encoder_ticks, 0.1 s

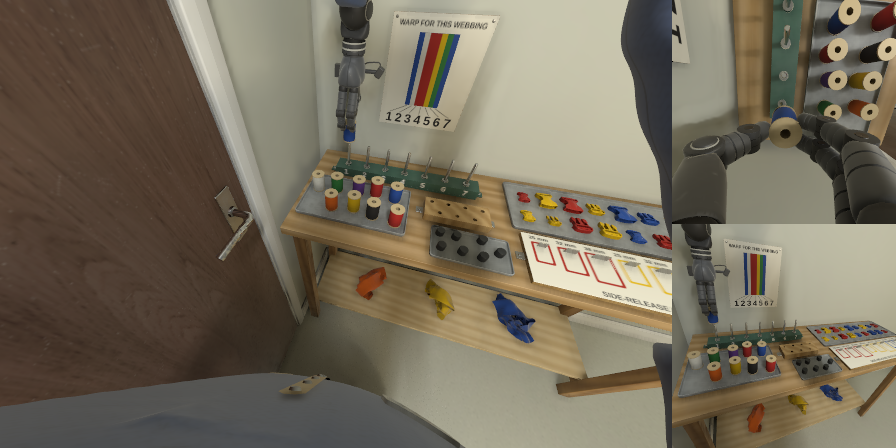R joints 121 -5 -118 69 -72 41 -17, 843 182 193, -2 1 -100, -100 1 2, 30, tips 0 -27 176, 15 26 178, -15 25 178. Torso joints 589. Base. Camera 132 21 541, 63 18 -76, 28 -96 0
3428,1993,702,2836,1226,2510,1858,30,0,-27,176,15,26,178,-15,25,178,589,0,0,2048

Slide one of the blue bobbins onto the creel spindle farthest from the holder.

3428,1991,700,2832,1225,2506,1860,16,0,-5,167,15,8,172,-15,6,172,589,0,0,2048
